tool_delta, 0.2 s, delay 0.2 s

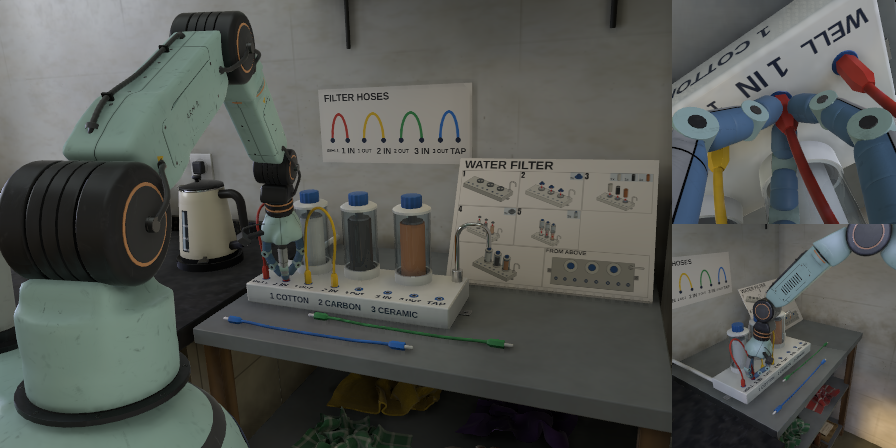R -139 427 1179, -3 97 23, -7 -23 97, 7, tips 0 -10 146, 10 6 146, -11 7 146. Base. Camera 495, -2 27 96, 100 6 0

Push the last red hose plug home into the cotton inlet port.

R500500499500500500509t500495500i505502500m495502500 B500500500
